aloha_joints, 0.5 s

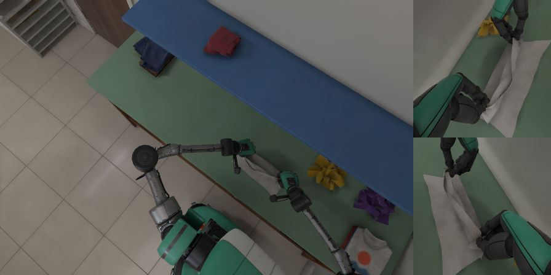R joints 92 42 -85 113 60 -60 39, 515 -18 56, -1 1 -100, 79 61 0, 0, tips 18 49 121, 20 60 127, 4 46 125, -12 47 122, -27 49 109. L joints 127 67 -122 117 87 -40 13, 519 186 63, -1 -2 -100, -79 62 -1, 0, tips 15 -48 120, 23 -53 126, 5 -54 125, -13 -47 122, -28 -49 109. Torso joints 163. Base. Camera 218 193 1219, 21 17 -96, 60 -80 0
[2.213, 1.167, -2.137, 2.036, 1.516, -0.689, 0.227, 0.00, 0.015, -0.048, 0.120, 0.023, -0.053, 0.126, 0.005, -0.054, 0.125, -0.013, -0.047, 0.122, -0.028, -0.049, 0.109, 1.610, 0.737, -1.479, 1.979, 1.051, -1.055, 0.679, 0.00, 0.018, 0.049, 0.121, 0.020, 0.060, 0.127, 0.004, 0.046, 0.125, -0.012, 0.047, 0.122, -0.027, 0.049, 0.109, 0.163, 0.000, 0.000, 0.000]

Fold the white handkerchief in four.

[2.127, 1.181, -2.133, 2.062, 1.412, -0.645, 0.238, 0.00, 0.020, -0.076, 0.103, 0.018, -0.026, 0.113, 0.005, -0.042, 0.119, -0.013, -0.047, 0.122, -0.028, -0.049, 0.109, 1.564, 0.748, -1.508, 2.002, 0.986, -1.021, 0.671, 0.00, 0.020, 0.078, 0.103, 0.020, 0.032, 0.114, 0.005, 0.036, 0.119, -0.012, 0.047, 0.122, -0.027, 0.050, 0.109, 0.162, 0.000, 0.000, 0.000]
